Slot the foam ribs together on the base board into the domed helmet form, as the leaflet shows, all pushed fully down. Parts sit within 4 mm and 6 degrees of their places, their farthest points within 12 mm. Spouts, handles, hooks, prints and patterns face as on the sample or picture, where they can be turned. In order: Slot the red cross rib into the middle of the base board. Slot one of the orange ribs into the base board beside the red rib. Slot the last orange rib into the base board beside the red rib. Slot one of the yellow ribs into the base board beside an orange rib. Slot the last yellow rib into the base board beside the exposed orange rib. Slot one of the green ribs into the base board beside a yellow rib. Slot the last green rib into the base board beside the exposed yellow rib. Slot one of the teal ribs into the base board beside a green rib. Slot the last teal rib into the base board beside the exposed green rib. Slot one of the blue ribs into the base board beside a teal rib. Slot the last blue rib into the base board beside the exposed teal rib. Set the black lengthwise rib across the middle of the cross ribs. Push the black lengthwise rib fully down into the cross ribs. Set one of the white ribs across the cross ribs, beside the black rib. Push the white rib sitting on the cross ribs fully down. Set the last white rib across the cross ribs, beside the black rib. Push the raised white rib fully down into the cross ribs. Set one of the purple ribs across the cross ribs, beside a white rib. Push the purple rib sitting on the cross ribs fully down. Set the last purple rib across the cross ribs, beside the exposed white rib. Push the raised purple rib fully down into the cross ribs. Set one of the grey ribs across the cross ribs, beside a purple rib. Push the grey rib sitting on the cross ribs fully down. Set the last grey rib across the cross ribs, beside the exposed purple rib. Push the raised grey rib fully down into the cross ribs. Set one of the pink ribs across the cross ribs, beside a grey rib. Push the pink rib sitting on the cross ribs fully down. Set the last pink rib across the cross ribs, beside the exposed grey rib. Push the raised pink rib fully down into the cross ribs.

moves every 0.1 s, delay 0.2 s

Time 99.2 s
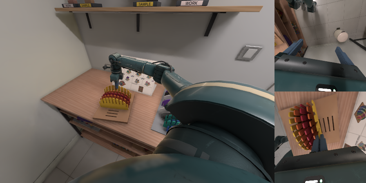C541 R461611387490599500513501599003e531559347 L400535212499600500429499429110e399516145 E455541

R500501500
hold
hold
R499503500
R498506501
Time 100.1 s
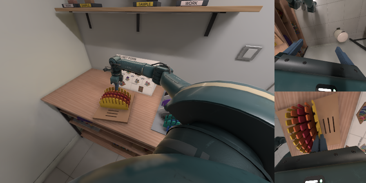C541 R461615387490599500514501599003e531560347 L400535212499600500429500429110e399516145 E455541

R497508500500500494500
R495509501499500493500
R496511501499500495500
R498512500500500497500
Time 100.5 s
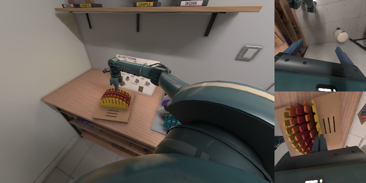C541 R459617387497600500513500599003e524560346 L400535212499600500429499429110e399516146 E455541

R500510500500500499500
hold
hold
hold
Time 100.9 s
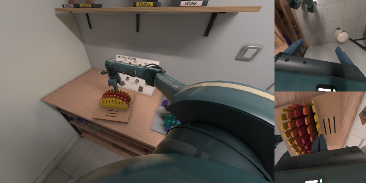C541 R458619388499600500513500599003e522560346 L400535212499600500429500429110e399516146 E455541

R501504501
R501501501500500500510
R501500501
hold
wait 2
